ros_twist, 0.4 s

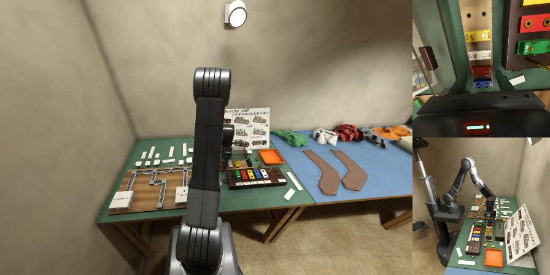R 507 -161 62, 0 0 -100, -100 -3 0, 66. Base. Camera -82 -7 704, 79 -6 -61, -7 -100 0

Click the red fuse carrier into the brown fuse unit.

twist: {linear: {x: 0.000, y: -0.001, z: -0.067}, angular: {x: 0.00, y: 0.00, z: 0.00}}
gripper: {position: 0.066}
cmd_vel: {linear: {x: 0.000, y: 0.000}, angular: {z: 0.000}}
